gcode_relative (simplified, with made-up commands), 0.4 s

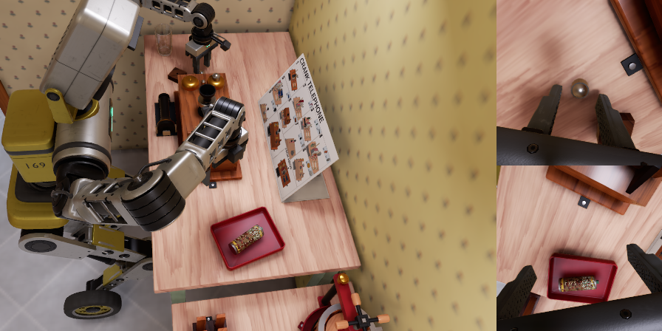R 379 -121 921, 0 0 -100, 79 61 0, 110. L 372 387 782, 0 0 -100, -73 -69 0, 42. Base. Camera 260 -723 1844, 17 54 -83, 98 -15 10

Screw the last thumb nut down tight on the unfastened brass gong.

T2 G91 G1 X0.1 Y-0.4 Z-4.0 A0.0 B0.0 C0.6 S42.0
